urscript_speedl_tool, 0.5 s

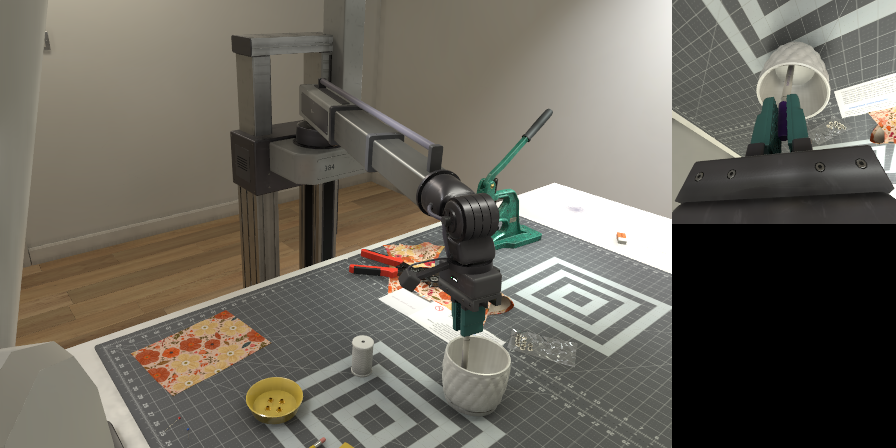R 227 495 715, 8 99 -9, -37 11 92, 10. Base. Camera 663, 1 41 91, 100 -3 0

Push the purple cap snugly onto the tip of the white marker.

speedl(in_tool([-0.011, -0.003, 0.003, -0.19, 0.07, 0.00]), a=5)
rq_move(255)
set_base([0.000, 0.000, 0.000])
